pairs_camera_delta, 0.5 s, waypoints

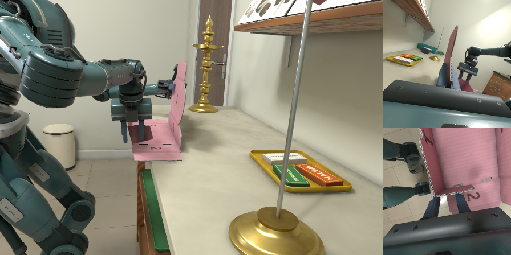R -174 31 894, -5 86 50, 98 -5 17, 36. L -58 -147 1074, 20 9 -97, -97 -11 -21, 2. Base. Camera 1096, 6 -97 -25

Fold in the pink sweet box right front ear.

R: position x=-7 y=-22 z=+47 rotation rx=-0.9 ry=-1.0 rz=+3.4 | L: position x=-1 y=+14 z=+0 rotation rx=+1.3 ry=-0.1 rz=+1.4 grip=-2 | base forward=+0 left=+0 turn_left=+0.0
